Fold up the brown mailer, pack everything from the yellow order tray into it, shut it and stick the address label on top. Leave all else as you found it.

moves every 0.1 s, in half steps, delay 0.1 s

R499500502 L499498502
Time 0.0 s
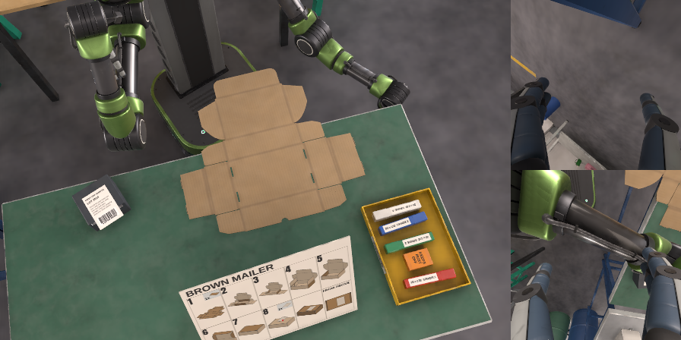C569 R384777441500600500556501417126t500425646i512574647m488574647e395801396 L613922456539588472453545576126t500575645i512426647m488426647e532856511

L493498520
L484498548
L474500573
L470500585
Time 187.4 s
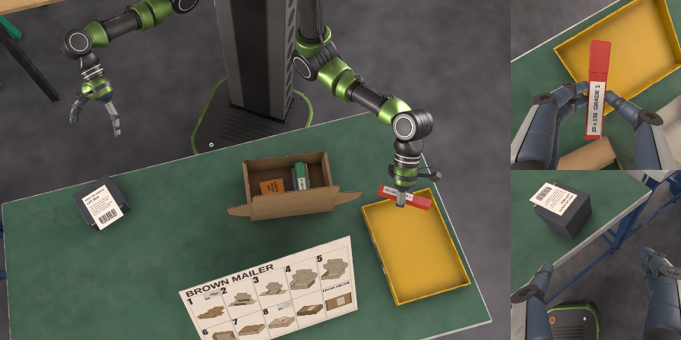C569 R367820411477577440406499535126t500428646i512571647m488571647e427789506 L582821359518596479458488410019t500519644i512483646m488483646e523790449

L399486589502550501500
L392488576502552501500
L384492563500552500500
L377494552500552500500
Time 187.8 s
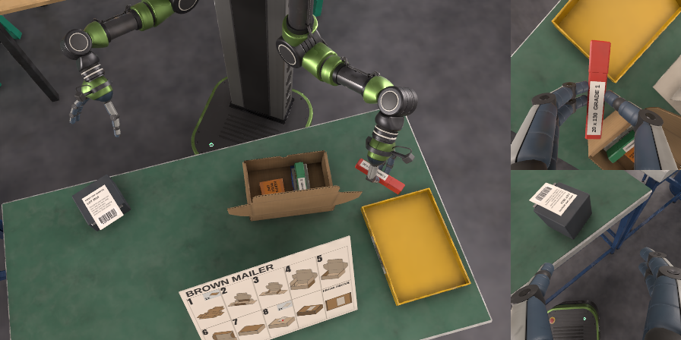C569 R366820411477577440406499535126t500428646i512571647m488571647e427789506 L568819371512596475437488423019t500519644i512483646m488483646e516791457

L370496539502550501500
L364498527502550501500
L361502515500548503500
L358504505500548503500
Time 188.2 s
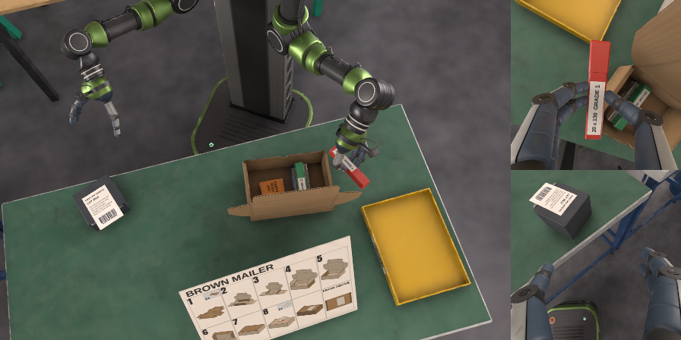C569 R366820411477577440406499535126t500428646i512571647m488571647e427789506 L544818377505596473416489446019t500519644i512483646m488483646e507789469

L358506492500546503500
L358506482499544502500t500480492i500518492
L358510475499542502500
L359512471500540503500
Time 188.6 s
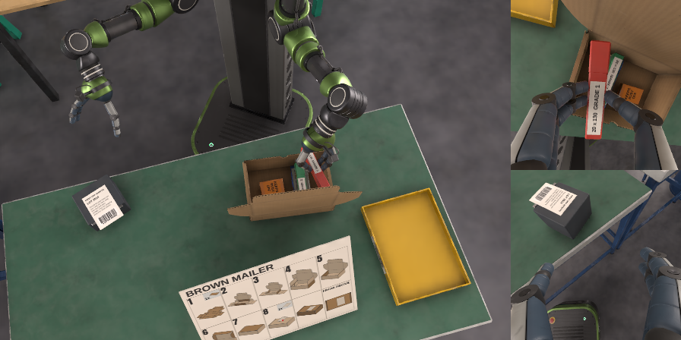C569 R366820411477577440406499535126t500428646i512571647m488571647e427789506 L520820375498596473406489469019t500519644i512483646m488483646e511788475

L361512465500540503500
L368512462500536503500
L405508470499526502500
L447504484
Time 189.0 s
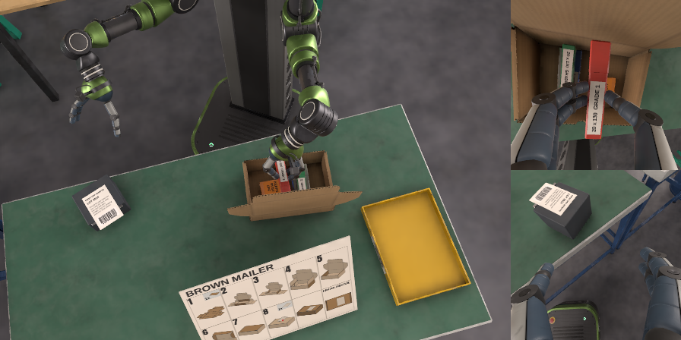C569 R366820411477577440406499535126t500428646i512571647m488571647e427789506 L501822370493596475402489487019t500519644i512483646m488483646e516789471

hold
hold
hold
hold
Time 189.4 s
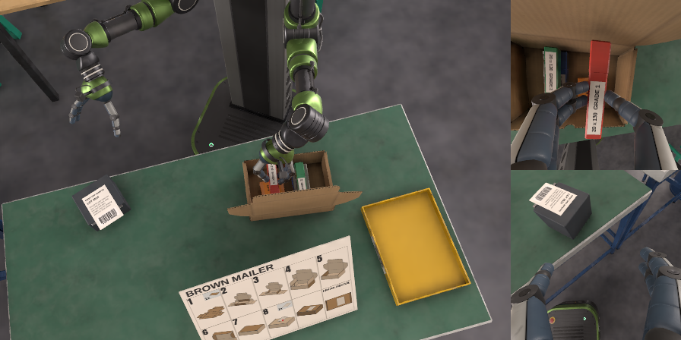C569 R366820411477577440406499535126t500428646i512571647m488571647e427789506 L497822369492596474401489490019t500519644i512483646m488483646e517790469

hold
hold
L501498498
hold
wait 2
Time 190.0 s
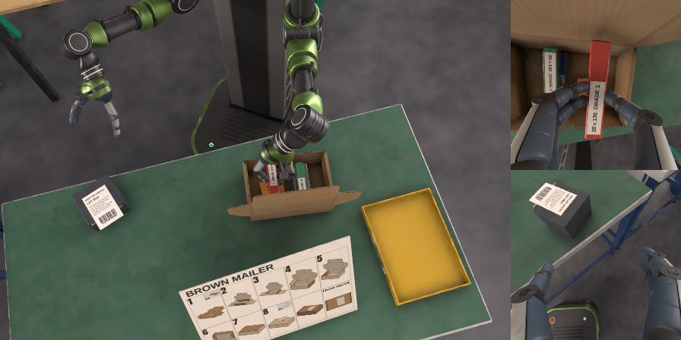C569 R366820411477577440406500535126t500428646i512571647m488571647e427789506 L497822368491596474401489490019t500519644i512483646m488483646e517790468

hold
L500524503
L500550503
L502574504
L503578502
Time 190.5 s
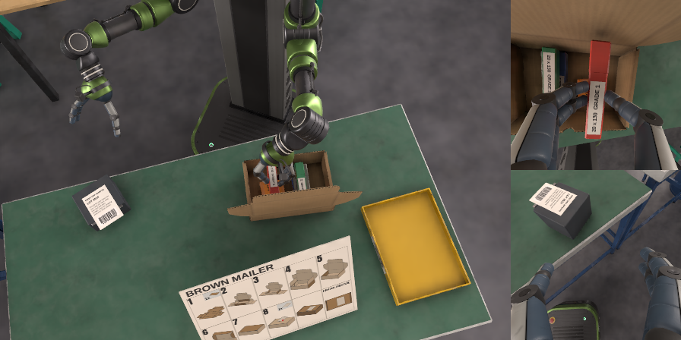C569 R366820411477577440406500535126t500428646i512571647m488571647e427789506 L497827368491596474401488490019t500519644i512483646m488483646e517790469

L503568502
L500554503
L500540503
L500530503
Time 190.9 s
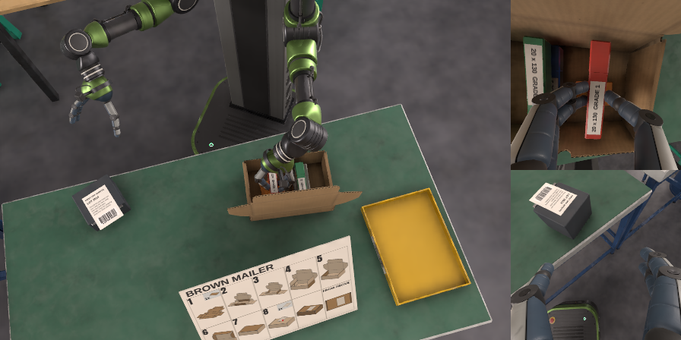C569 R366820411477577440406499535126t500428646i512571647m488571647e427789506 L497838368491596475401488490019t500519644i512483646m488483646e517789470

L500520503
hold
hold
hold
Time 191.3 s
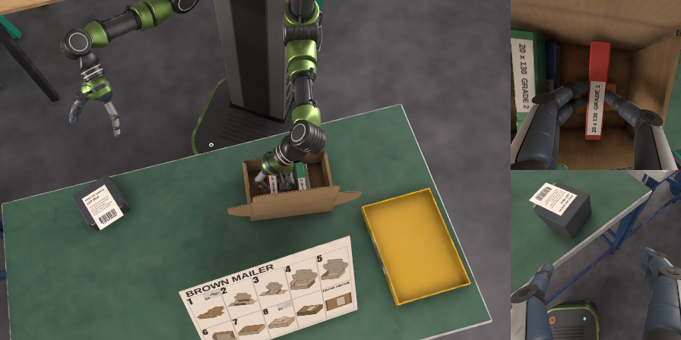C569 R366820411477577440406500535126t500428646i512571647m488571647e427789506 L497842368491596474401488490019t500519644i512483646m488483646e517789470

hold
L502500501t500490497i500509497m500509497
L500492503t500499500i500500501m500500501
L500472503t500501500i500499500m500499500
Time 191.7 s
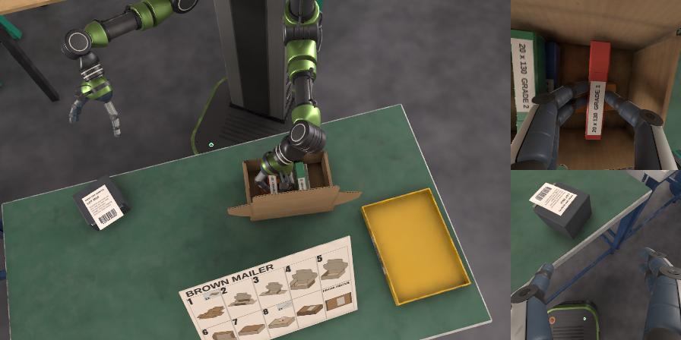C569 R366820411477577440406500535126t500428646i512571647m488571647e427789506 L497841368491596474401489490021t500521645i512483646m488483647e517789470

L500444503t500502500i500497500m500497500
L502412501t500503499i500497499m500497499
L502392501499502502500t500502500
L502404497493508500500i500496500m500496500
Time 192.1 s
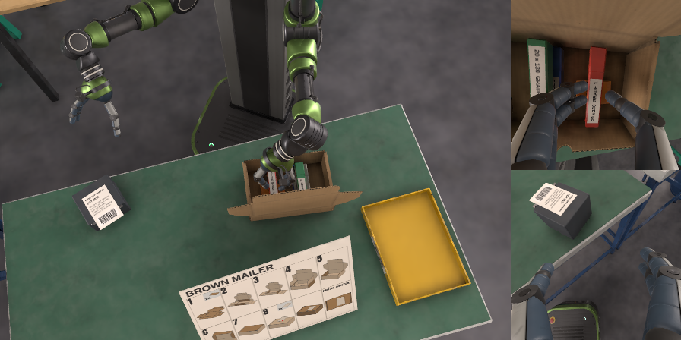C569 R366820411477577440406500535126t500428646i512571647m488571647e427789506 L497832368491596474401488490026t500523644i512480646m488480646e517789470

R499498502 L502430494484516498500t500501500
R499496502 L504462491475522496500t500501500
L505480486470528497500t500501501
R499496502 L507488485467530497500t500501501
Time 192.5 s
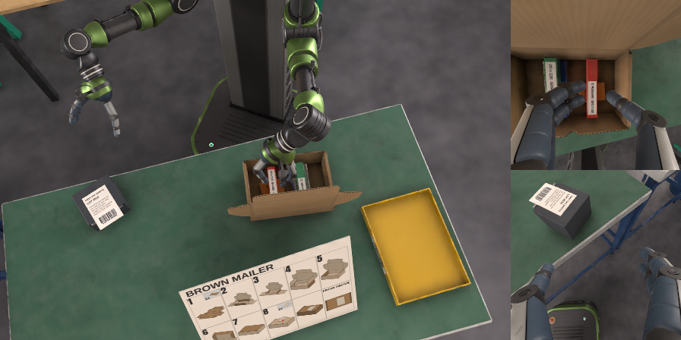C569 R366819411477577440406500535126t500428646i512571647m488571647e427789506 L497821367490594466401489500030t500524645i512477646m488477646e517790469

R499496502 L505492484465532496500
R499496502 L507494485465532496500
R499496502 L505494484465532496500
R499496502 L507494485465530496500
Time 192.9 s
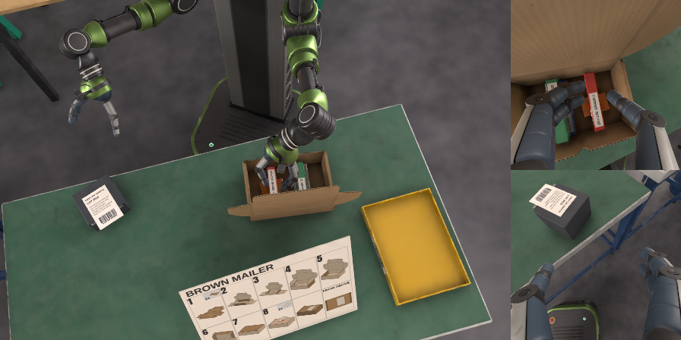C569 R366819411477577440406500535126t500428646i512571647m488571647e427789506 L498820363483585449403494522031t500525646i512477646m488476646e516789472

R499496502498502499500 L507492485468528496500
L506494489477520497500
L502496494487512498500
R500498503500500500500
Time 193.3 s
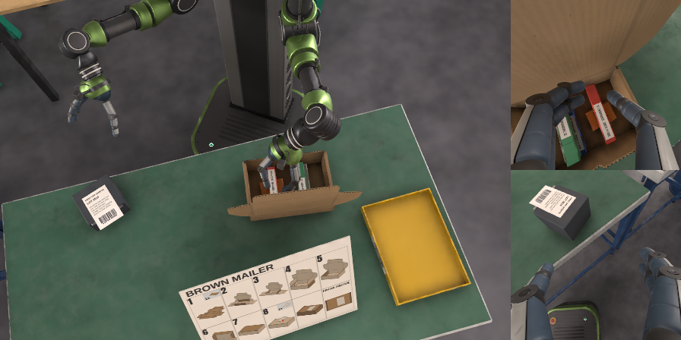C569 R366819411477576440407500536126t500428646i512571647m488571647e427789505 L499818361477577440406500535031t500525646i512477646m488476646e515789472

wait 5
L502500504
hold
hold
hold
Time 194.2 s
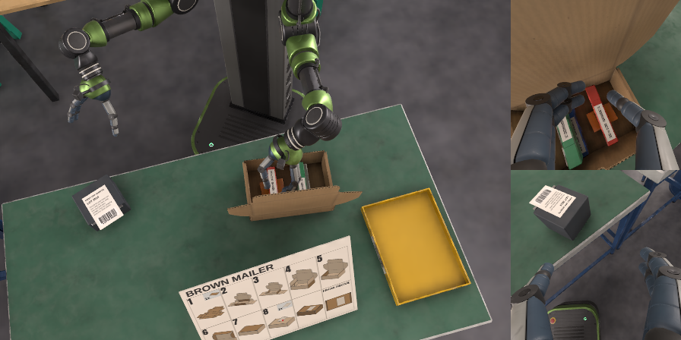C569 R366818411477577440406500535126t500428646i512571647m488571647e427789505 L499819361477576440407500536031t500525646i512477646m488476646e515789472

L502498501 B500500501
B499502508
B496505521
B493508537
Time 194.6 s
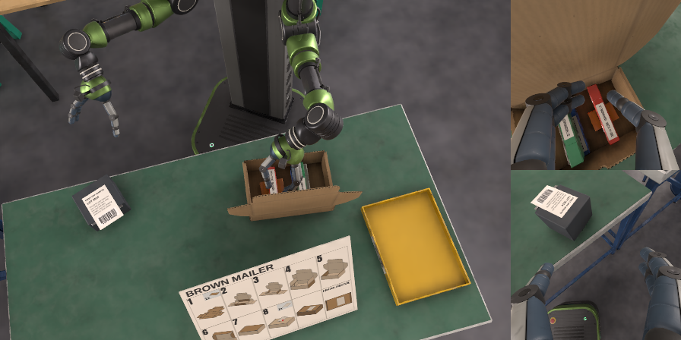C569 R368819408479577439406500533126t500428646i512571647m488571647e428789504 L503818362479577439406501533031t500525646i512477646m488476646e516789473

B490511551
B488513562
B486515570
B485515575
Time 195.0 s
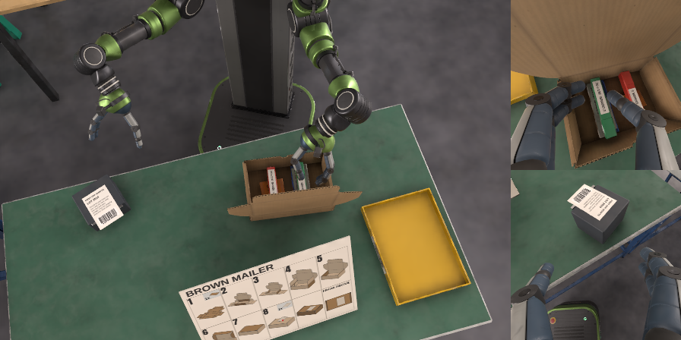C569 R387818397488577437402500519126t500428646i512571647m488571647e431789501 L527818369488577437402500520031t500525646i512477646m488476646e523789480

B485516576
B486515573
B487514566
B489511556
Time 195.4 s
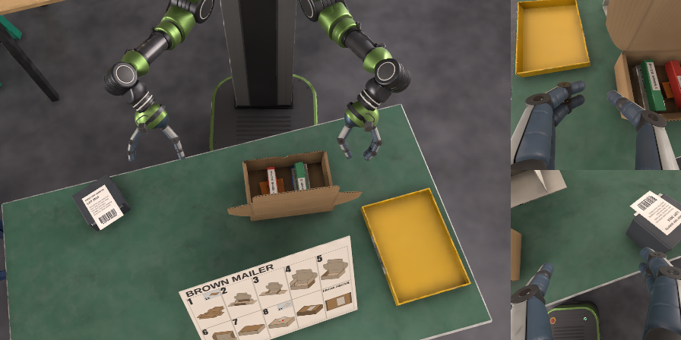C569 R421818384502577436400500496126t500428646i512571647m488571647e440789495 L563819390502577436400500497031t500525646i512477646m488476646e534789498

B492509543
B495506528
B497503513
hold
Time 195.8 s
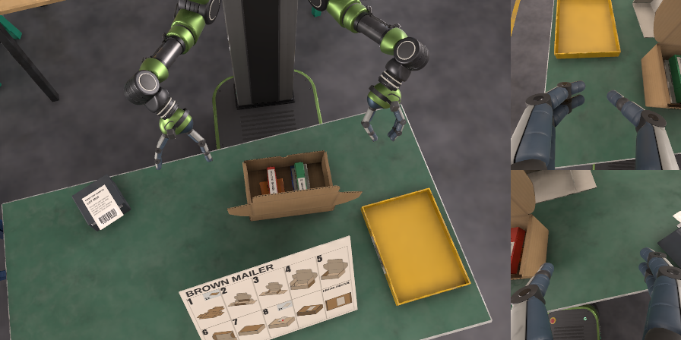C569 R434818381508577436401500487126t500428646i512571647m488571647e443789493 L575818400508576436401500488031t500525646i512477646m488476646e537789505

hold
hold
hold
hold
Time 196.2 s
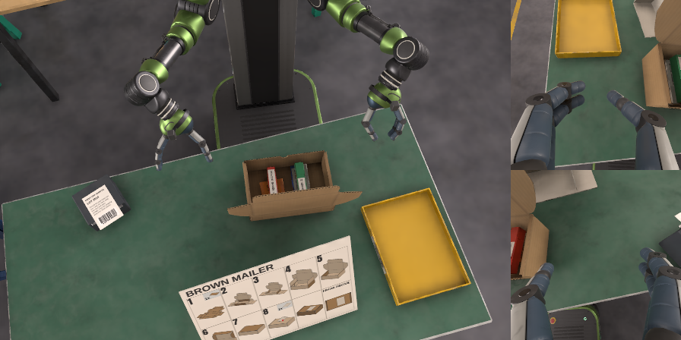C569 R434819381508577436401500487126t500428646i512571647m488571647e444789493 L575818399508577436401500487031t500525646i512477646m488476646e537789505

R529496469493486500500t500504500i500496500m500496500 L499498502506496499500t500504500i500495500m500496500
R554494433487472498500t500512500i500488500m500488500 L491500498510494500500t500509500i500490500m500490500
R577492403482460497500i500488500m500488500 L474502491516490499500m500491500
R584492393481458495500t500511500i500489500m500489500 L453508482517490501500
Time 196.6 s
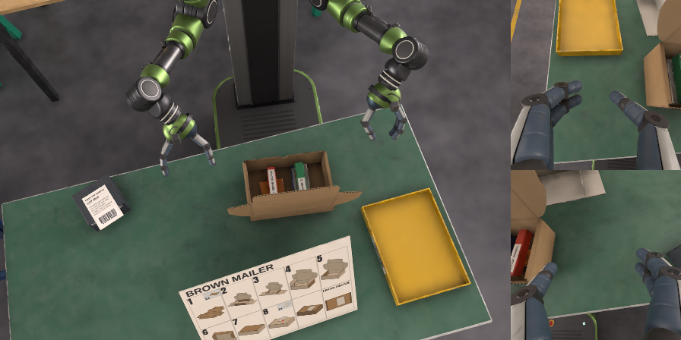C569 R439818375514574434402500479110t500436646i512562647m488563647e442790490 L575819400510579439401501485043t500531646i512470646m488471647e537789505

R587492393478456496500t500511500i500489500m500489500 L429514471520490500500i500498500
R586490394478456496500t500511500i500488500m500489500 L408520465520490500500
R582490399480458497500t500511500i500489500m500489500 L389522461517490501500
R576490407482462497500t500511500i500489500m500489500 L376526458514492501500
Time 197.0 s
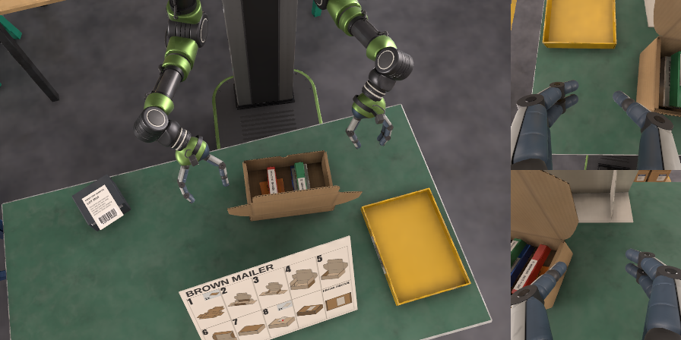C569 R455817355534565432412497453080t500451646i512547647m488548647e436790469 L561822394514586450402504479050t500534646i512467646m488467647e542790505

R569492417484466495500t500511500i500488500m500489500 L370526456512492501500
R559492429485470496500t500511500i500489500m500488500 L374526457512494501500
R539494452490480497500t500503500i500497500m500497500 L409518468
Rt500511498i500491499m500491499
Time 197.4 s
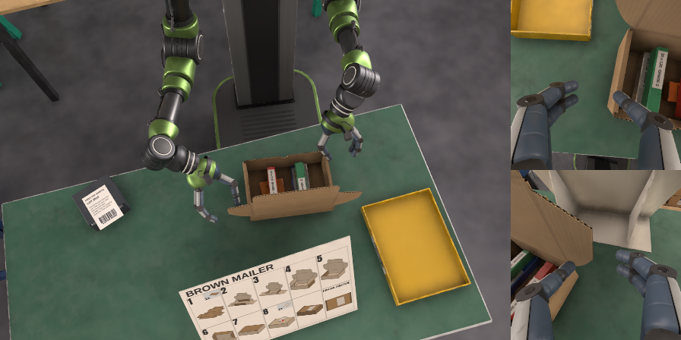C569 R464816343546559434420495440057t500462646i512536647m488537647e435788457 L543826388516589457403505475050t500534646i512467646m488467647e546790502

Rt500503499i500497499m500497499
R502496501t500511498i500491499m500491499
Rt500498500i500501500m500501500
Rt500497501
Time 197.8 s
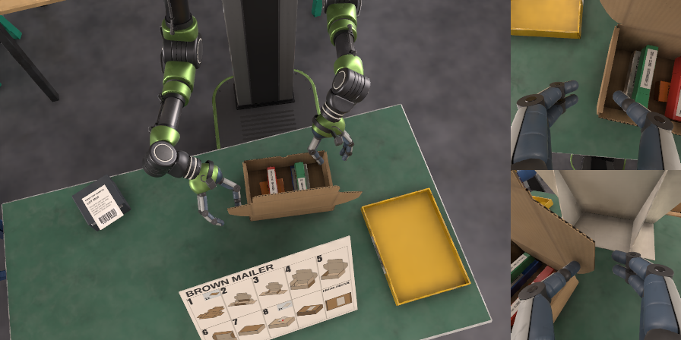C569 R466815341548558434422494438043t500470644i512529646m488530646e435787453 L539827386516589457403505475050t500534646i512467646m488467647e547790500

L500500500
hold
R500500500 L500500500
hold
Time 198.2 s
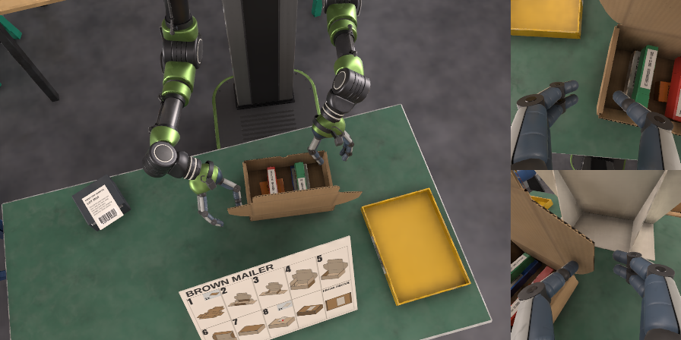C569 R466816341548558434422494438050t500466646i512532646m488533646e435787453 L539827386515589457403505475050t500534646i512467646m488467647e547790500

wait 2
R513498502 L500542490506496492500
R526498502 L500582477514492485500
R538500503 L499606472516490482500
R540500503 L499600472516492482500
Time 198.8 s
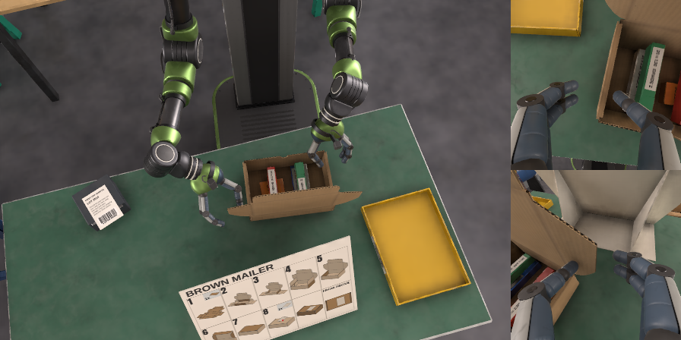C569 R468815341548558434422494438050t500466646i512532646m488533646e435787453 L539835384521590462404511473050t500534646i512467646m488467647e547791495

R540498507 L499578482511494486500
R539496517 L498554489507496490500
R525494549 L499530494
R512494580
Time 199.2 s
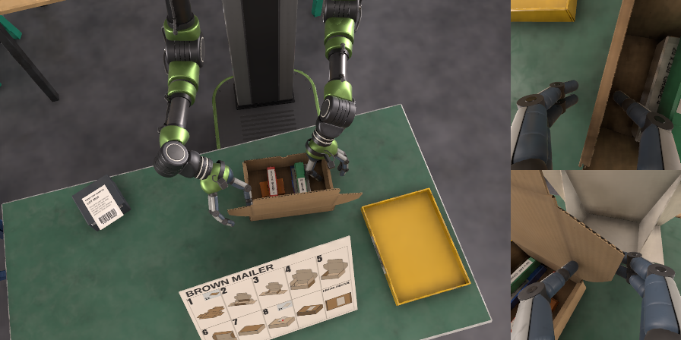C569 R474816342548558434422494438050t500466646i512532646m488533646e436787454 L539846380529590468406519471049t500533645i512467646m488467647e547791490

R518494599 Lt500503501
R535494599 Lt500504501
R564494584m500497500 Lt500505502
R586496563m500494500 Lt500506502
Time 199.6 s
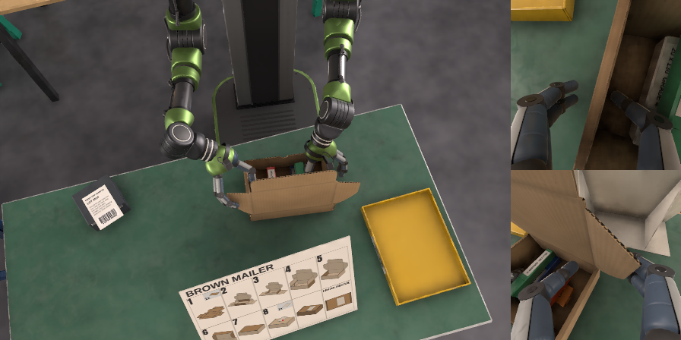C569 R478815357548558434422494438053t500466646i512532646m488538647e437790470 L538847380528590468406519471046t500530644i512467646m488467647e547790489

R601498529m500492500 Lt500507502
R605500497i500496500m500491500 Lt500508502
R597502466i500488500m500493499 Lt500510502
R577504448i500482500m500499500 L504512505502500497500t500512502
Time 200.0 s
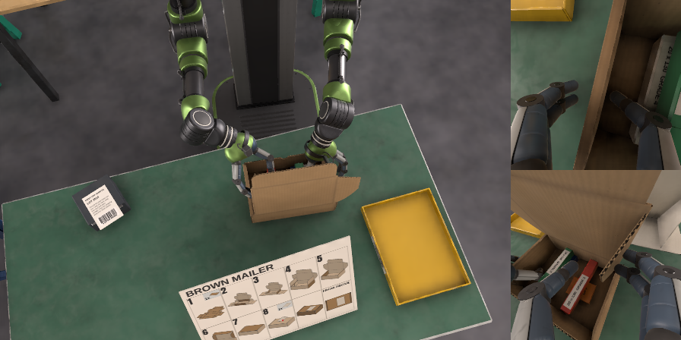C569 R491814362547558434421494439057t500466646i512547647m488533647e438790473 L539847380528590468406519470045t500529644i512467646m488467647e547791489

R550502455i500486499m500502500 Lt500512502
R521500476i500490499 Lt500512502
R485496519i500494499 Lt500513502
R453492555502502497500 Lt500513503
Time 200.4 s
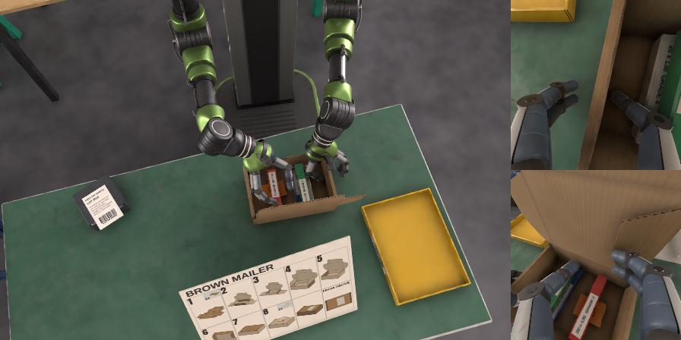C569 R501815355548558434422494438047t500466646i512528646m488532647e440790465 L539847380528590468406519470047t500531644i512467646m488467647e547791489

R435490576513510490500i500501500 Lt500514503
R432490579522518484500i500503500
R440494575532524481500i500504501 Lt500515502
R452498569534524485500i500505501
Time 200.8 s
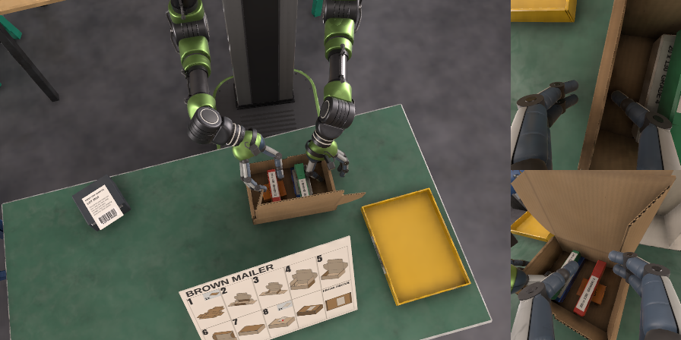C569 R491813367547560436418503443048t500466646i512528646m488533647e437791478 L539846380529590468406519470048t500532646i512467646m488467647e547791489

R471502548526518489500i500504501 Lt500515502
R485502526i500503500 Lt500516501
Ri500502500
Lt500517501
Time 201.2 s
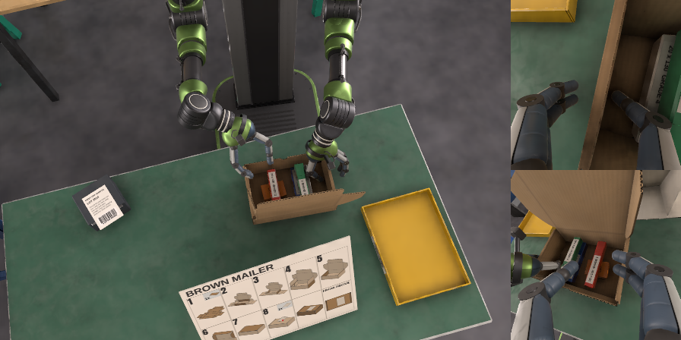C569 R486814375545566440414515452050t500466646i512532647m488533647e437790485 L539846380529590468406519470048t500532646i512467646m488467647e547791489

hold
Lt500517501
Lt500518501
R498500499502502501500 L499514502
R492508501510512507500 L499504504501498498500t500518501
R484514501516522515500 L500492507499498502500t500519501
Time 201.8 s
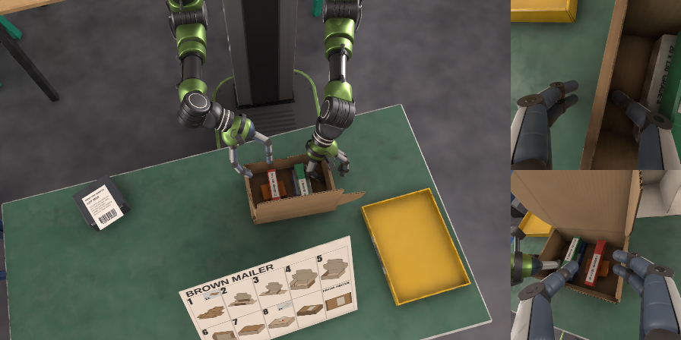C569 R486814375544567440413515454050t500466646i512533647m488533647e437790485 L539846380529590468406519470050t500534645i512467646m488467647e547791489

R478520503523530520500 L499482512498498503500
R476522505526534522500 L499472512496500505500t500512500
R477522507525536524500 L502464511496500505500t500498500
R478522509525536524500 L503462512495498506500t500487499
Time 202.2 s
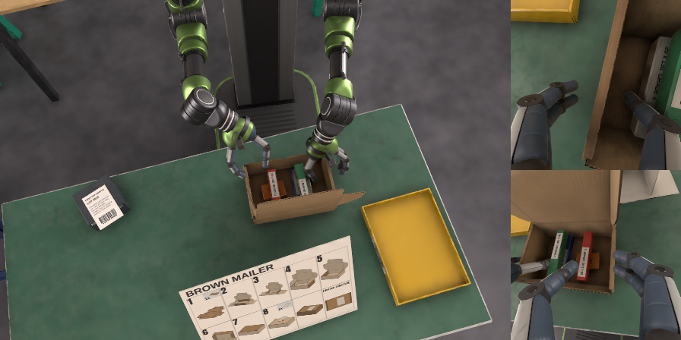C569 R482817375527578443405510469050t500466646i512533647m488533647e436790485 L539844381527590467406517469066t500550646i512467646m488467647e547791491

R478522506525536524500 L503462512495498506500t500485499
R476526502525534524500 L503458512495498506500
R472542494521528521500 L505436516490504510500
R471558485515518519500 L510414523485510513500t500498500
